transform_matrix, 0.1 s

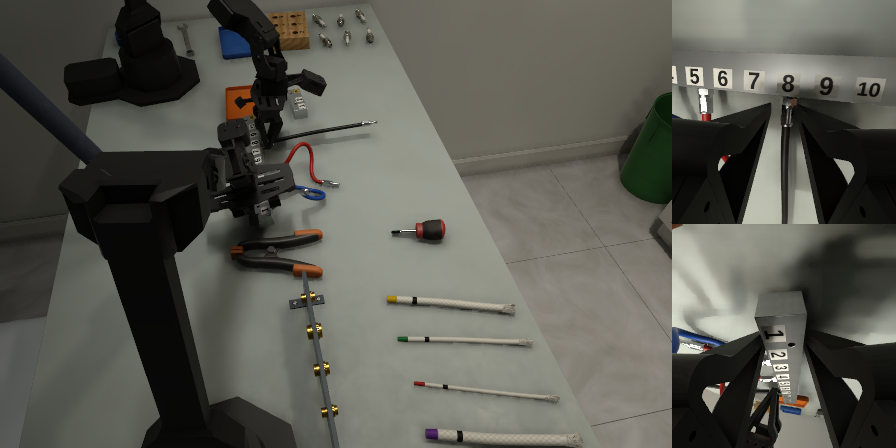R 212 -41 22, 22 38 -90, -98 12 -18, 30. L 264 124 29, -11 -18 -98, 12 97 -20, 23. Camera 151 -651 672, 20 62 -76, 95 -32 0
right matrix: -0.042 -0.976 0.216 0.212 -0.915 0.124 0.383 -0.041 -0.400 -0.182 -0.898 0.022; gripper: 0.030
left matrix: -0.986 0.124 -0.108 0.264 0.142 0.973 -0.182 0.124 0.082 -0.195 -0.977 0.029; gripper: 0.023

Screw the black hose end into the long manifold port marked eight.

right matrix: -0.040 -0.976 0.216 0.212 -0.916 0.123 0.383 -0.041 -0.400 -0.182 -0.898 0.022; gripper: 0.026
left matrix: -0.994 0.084 -0.070 0.265 0.077 0.992 0.102 0.124 0.078 0.096 -0.992 0.027
